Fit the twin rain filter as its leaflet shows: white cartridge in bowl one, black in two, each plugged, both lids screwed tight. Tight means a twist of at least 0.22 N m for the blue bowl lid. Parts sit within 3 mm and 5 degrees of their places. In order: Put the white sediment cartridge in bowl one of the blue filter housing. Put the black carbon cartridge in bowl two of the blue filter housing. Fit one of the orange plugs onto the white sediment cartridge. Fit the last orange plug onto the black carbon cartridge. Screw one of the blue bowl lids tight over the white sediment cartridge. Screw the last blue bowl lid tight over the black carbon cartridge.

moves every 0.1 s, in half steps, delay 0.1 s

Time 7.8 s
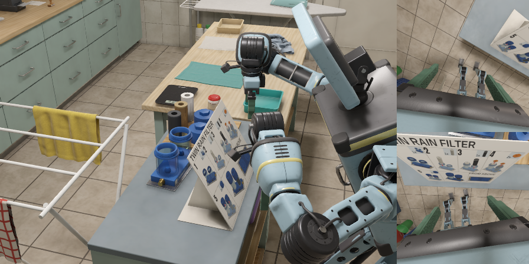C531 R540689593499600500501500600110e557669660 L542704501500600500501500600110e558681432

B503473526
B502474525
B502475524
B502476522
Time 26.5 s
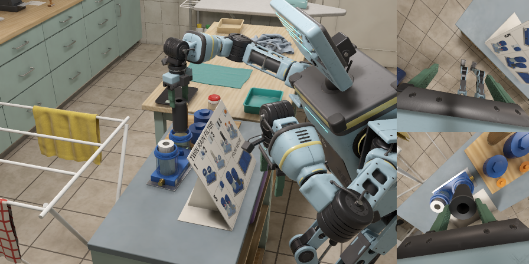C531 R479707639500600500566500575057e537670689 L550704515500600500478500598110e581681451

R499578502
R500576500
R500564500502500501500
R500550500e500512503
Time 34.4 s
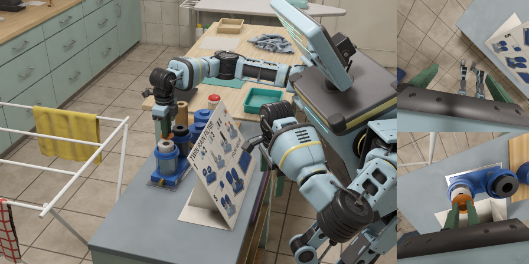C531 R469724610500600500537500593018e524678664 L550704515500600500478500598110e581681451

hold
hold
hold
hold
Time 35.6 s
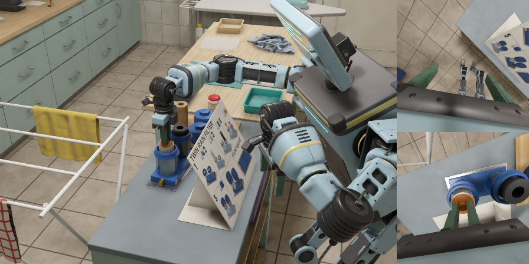C531 R468732610500600500537500593018e523681664 L550704515500600500478500598110e581681451

hold
hold
R500504500500500500511
R500500500500500500517
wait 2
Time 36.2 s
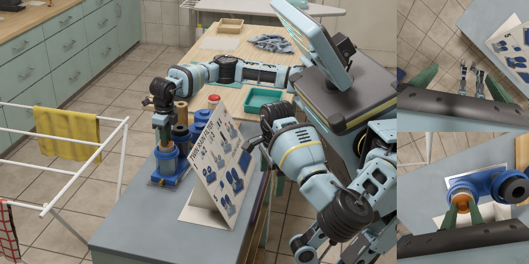C531 R468732610500600500537500593028e523682664 L550704515500600500478500598110e581681451

hold
R499496502
R506482509
R515468520
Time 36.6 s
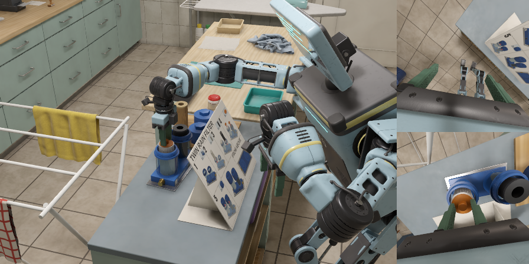C531 R468731610500600500537500593035e523681664 L550704515500600500478500598110e581681451

R531466543
R546476566
R555484582
R559490587
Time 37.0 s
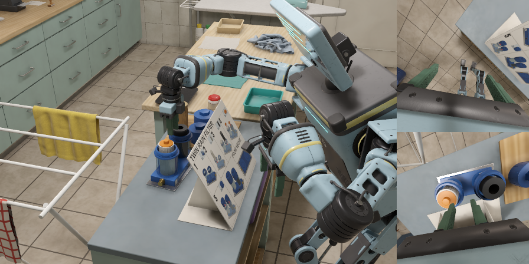C531 R474726619499600500537500593035e527679675 L550704515500600500478500598110e581681451

R560496588500500497500
R560498586
R561500587e564500579
R561502587
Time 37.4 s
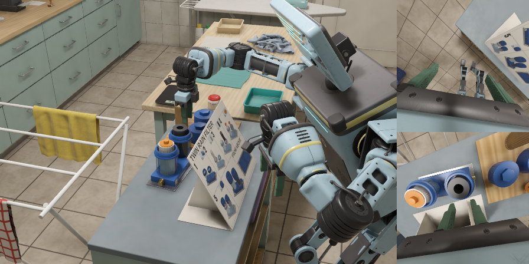C531 R487724637499600500537500593035e539680694 L550704515500600500478500598110e581681451

R560510586
R559518587
R558526584
R558534582
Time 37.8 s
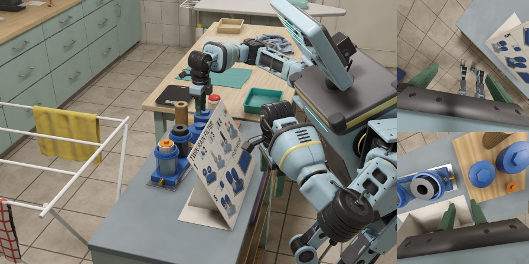C531 R502726659499600500537500593035e555682709 L550704515500600500478500598110e581681451

R554540579
R553546578
R552552575
R551558574500500500503
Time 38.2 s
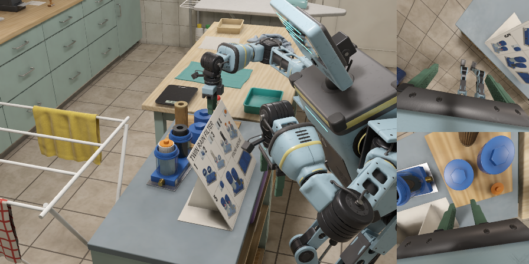C531 R512734673500600500537500593035e574685720 L550704515500600500478500598110e581681451

R549560573e582508523
R548562570e576508517
R548564568e572506512
R545562565e561502506
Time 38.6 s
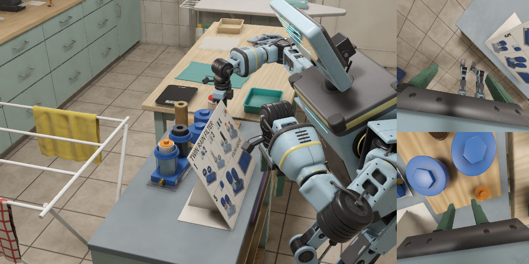C531 R524749691500600500537500593038e591687724 L550704515500600500478500598110e581681451

R539556556
R530544545
R518528527
R508512510
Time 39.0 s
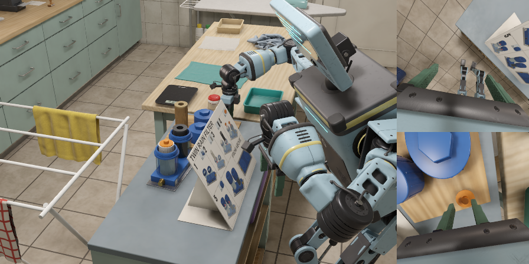C531 R532759702500600500537500593038e603687725 L550704515500600500478500598110e581681451

hold
hold
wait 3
R499512502
R499524502
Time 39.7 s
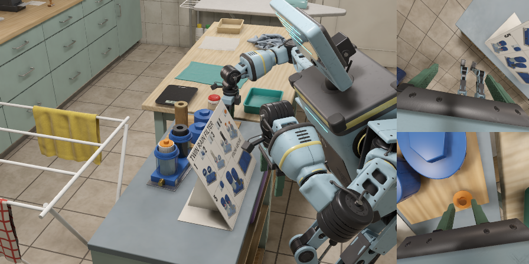C531 R532760702500600500537500593038e604686725 L550704515500600500478500598110e581681451

R499526502
R500522500
R500512500
R500504500
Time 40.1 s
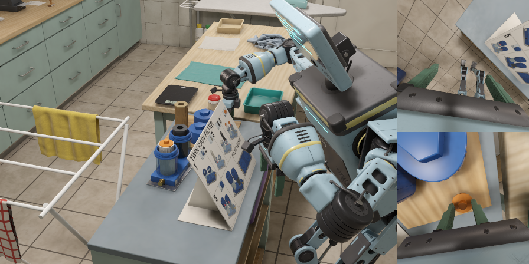C531 R532765703500600500537500593038e602686725 L550704515500600500478500598110e581681451

hold
R500500500500500500469
hold
hold
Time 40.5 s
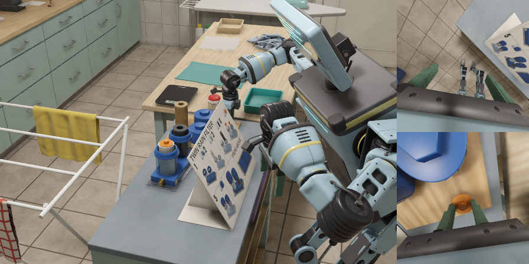C531 R532766703500600500537500593030e602686725 L550704515500600500478500598110e581681451

hold
hold
hold
R491480489
R481458475
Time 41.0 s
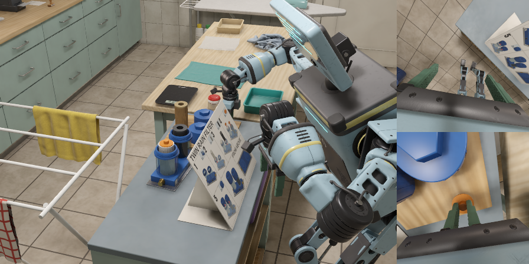C531 R532766703500600500537500593018e602686725 L550704515500600500478500598110e581681451

R467438457
R456430445
R449428437
R447430436498500499500
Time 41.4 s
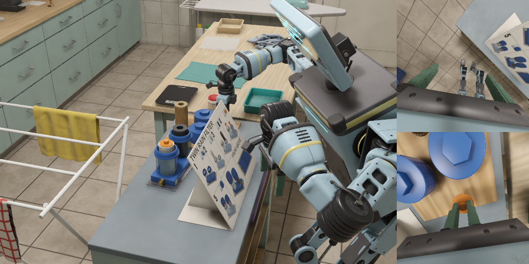C531 R526754694500600501537500593018e596686725 L550704515500600500478500598110e581681451

R447430436
R446432433
R444436429
R441442427
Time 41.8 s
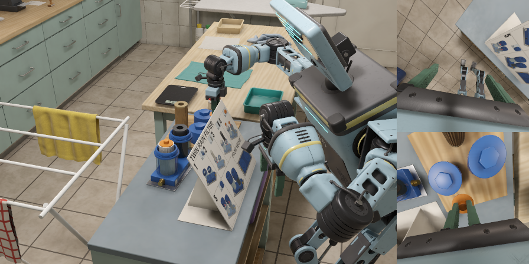C531 R514739681500600500537500593018e580686722 L550704515500600500478500598110e581681451

R438450425e409482459
R436458424e413474454
R436464421e416476446
R435474418e415486436
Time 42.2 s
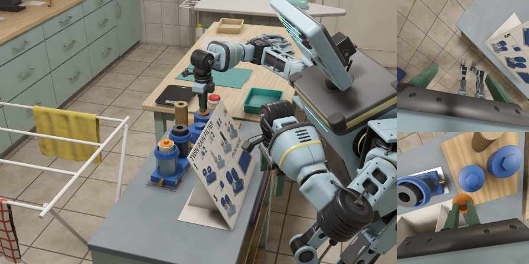C531 R501728665500600500537500593018e560683713 L550704515500600500478500598110e581681451

R434480417e420488432
R434492420e429488431
R443500431
R456496445
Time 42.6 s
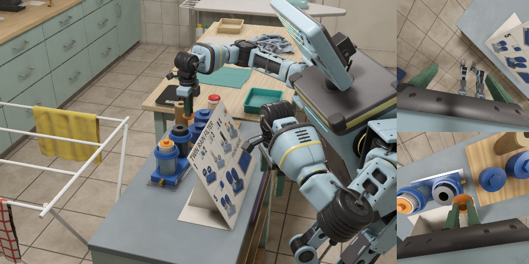C531 R489724649501600500537500593018e543680699 L550704515500600500478500598110e581681451

R476502468
R489502488
hold
hold
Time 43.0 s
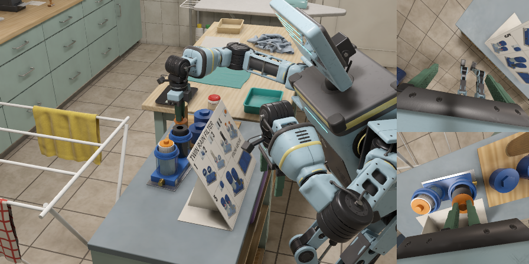C531 R480724639500600500537500593018e537679691 L550704515500600500478500598110e581681451

R500500500
hold
hold
R499514502
R497530500
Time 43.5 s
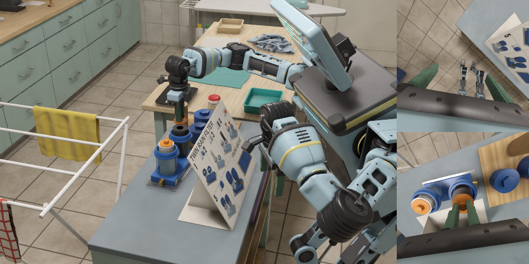C531 R480724639500600499537501593018e537679691 L550704515500600500478500598110e581681451

R497534500
R500526500
R500520500
R500518500
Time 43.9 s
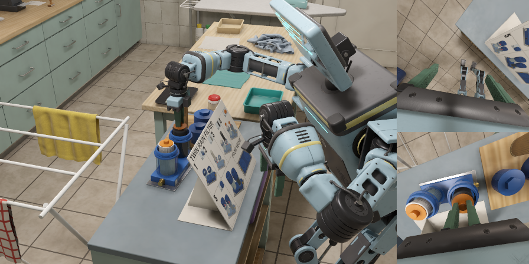C531 R480730639500600499537501593018e537682691 L550704515500600500478500598110e581681451

R500512500
hold
hold
R500504500500500500511
R500500500500500500517
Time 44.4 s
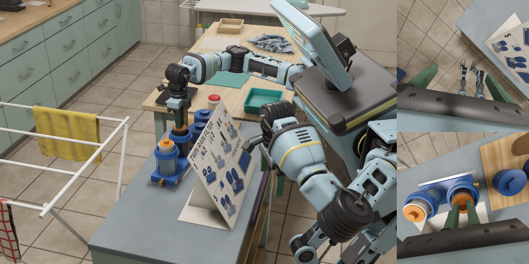C531 R480732639500600500537500593018e537682691 L550704515500600500478500598110e581681451

hold
hold
hold
R502496501
R504478508
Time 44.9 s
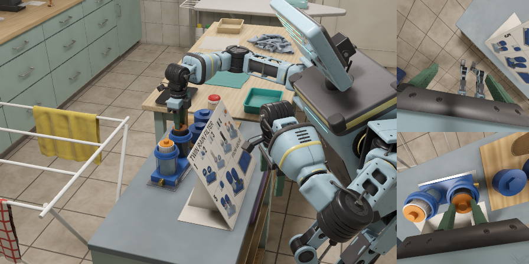C531 R480732639500600500537500593035e537682691 L550704515500600500478500598110e581681451

R509460519500500500503
R519462543500498500500
R531476568500496500505
R537494580500496500500
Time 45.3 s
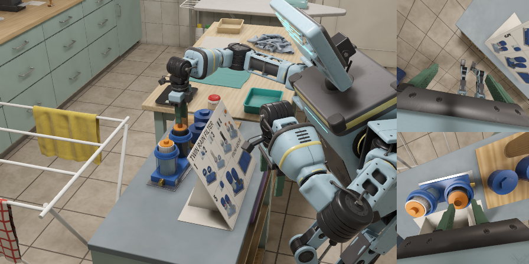C531 R482725644500600500537500593038e539680695 L550704515500600500478500598110e581681451

R538514582500496500508
R536542581501494498500
R536564578501494498508
R533578574500494500500
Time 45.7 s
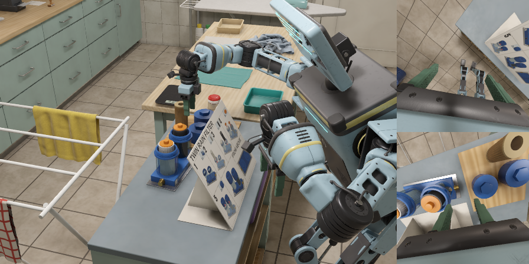C531 R490728661500600500533500594051e551683707 L550704515500600500478500598110e581681451

R531582568500494500500
R526572557
R521558544
R512534525
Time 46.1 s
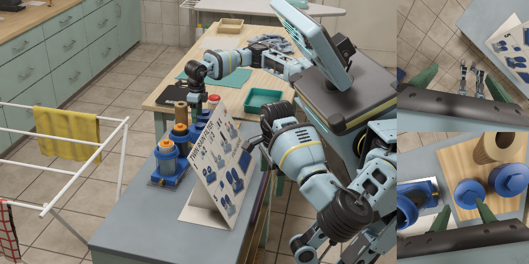C531 R497745676500600500529500596059e563687715 L550704515500600500478500598110e581681451

R505514511
R500504503
hold
hold
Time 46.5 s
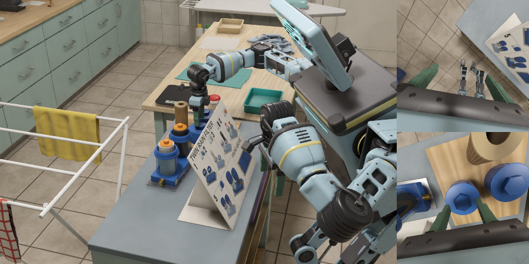C531 R499749679500600500529500596059e566688716 L550704515500600500478500598110e581681451

hold
hold
R502512497500498500500
R505524496
R504526498
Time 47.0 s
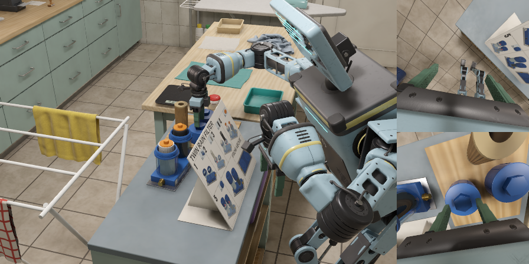C531 R499751679500600500528500596059e566688716 L550704515500600500478500598110e581681451

R502522501
R502514501
hold
hold
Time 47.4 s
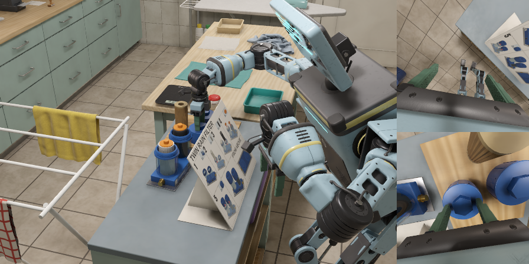C531 R499755679500600500528500596059e566689716 L550704515500600500478500598110e581681451

R500500500500500500468
hold
hold
hold
hold
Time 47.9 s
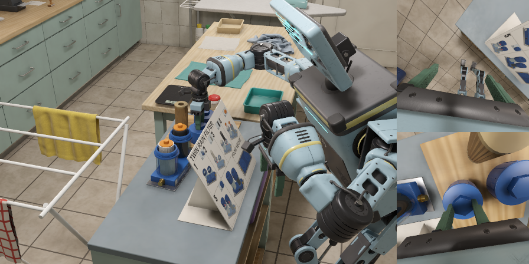C531 R499755679500600500528500596040e566689716 L550704515500600500478500598110e581681451

hold
R497476493e497486500
R495448487e495486497
R490420476499494502500e487484494
R487408469500490500500
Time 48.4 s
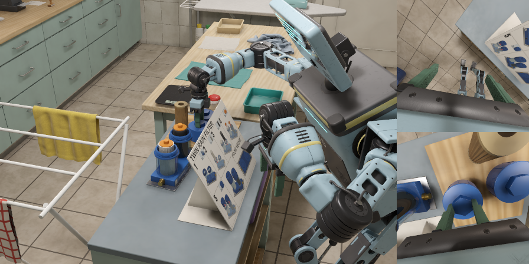C531 R499749677500600500528500596040e565688716 L550704515500600500478500598110e581681451

R484398464500490500500
R483398461500490500500
R483402459500488500500
R480406455500488500500
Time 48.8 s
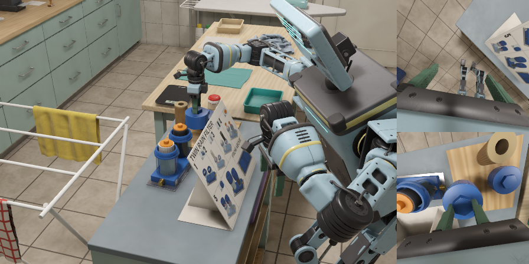C531 R495729670499600500522500598040e559683712 L550704515500600500478500598110e581681451

R476414447500488500500e450464463
R473428437500490500500
R468454427500490500500
R464480419500490500500
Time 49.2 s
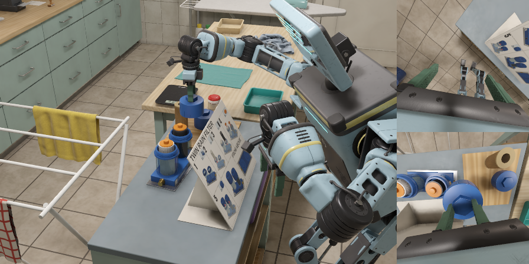C531 R490711659500600500513500599040e549677704 L550704515500600500478500598110e581681451

R460496411500490500500
R456498406500490500500
R457498401500490500500
R457500401499490502500
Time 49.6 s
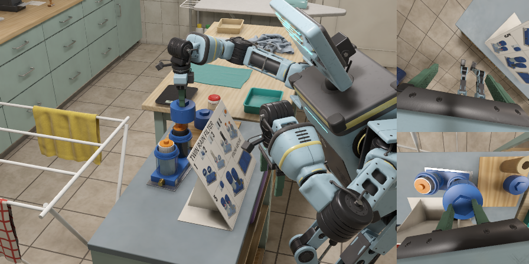C531 R482708640500600500506500600040e537674690 L550704515500600500478500598110e581681451

R457500401499488502500
R458498407499490502500
R464498419500492503500
R471500436
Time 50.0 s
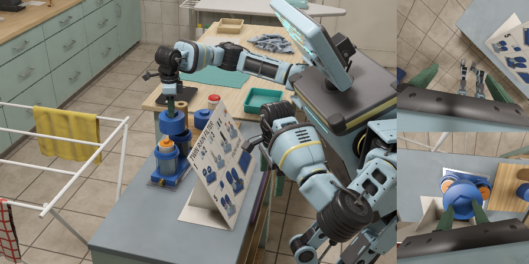C531 R472708619500600500498500600040e527672671 L550704515500600500478500598110e581681451

R483500461
R493498485500500500500
R498498499
hold
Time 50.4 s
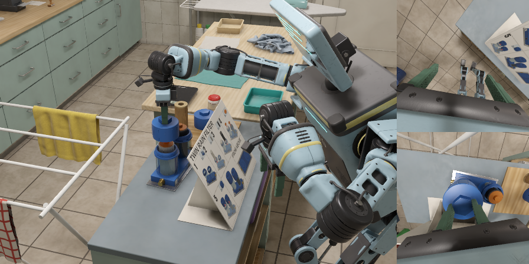C531 R468709610500600500496500600040e524671660 L550704515500600500478500598110e581681451

hold
hold
hold
R500518500e503500507
R503538500e499514509
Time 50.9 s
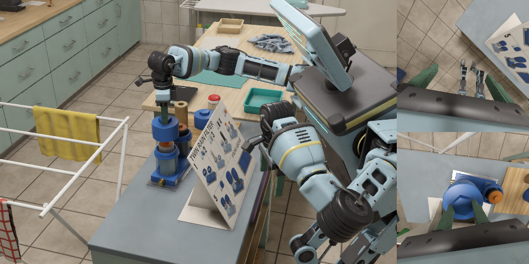C531 R468708610500600500496500600040e524671660 L550704515500600500478500598110e581681451

R503552500e498524510
R500554500
R499542502
R500530500
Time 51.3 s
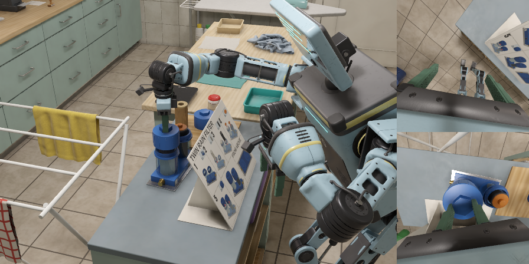C531 R469718610500600500496500600040e524675662 L550704515500600500478500598110e581681451

R501520498
R501516498
R500508500
hold
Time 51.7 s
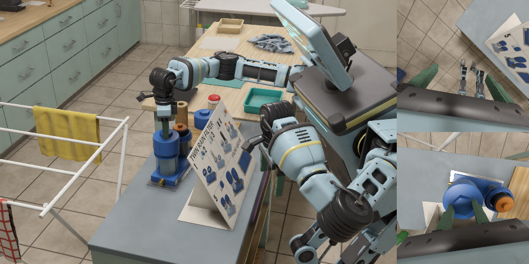C531 R468723610500600500496500600041e523678663 L550704515500600500478500598110e581681451

hold
R501504498500526500500
R501504498500554500500
R498504499500580500500
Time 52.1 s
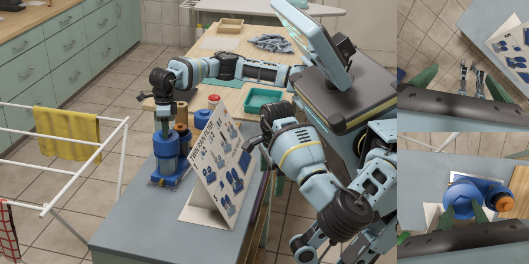C531 R468723610499600500503500600040e523678663 L550704515500600500478500598110e581681451

R498504499501596498500
R498504499501604498500
R498504499501606498500
R498504499501606498500
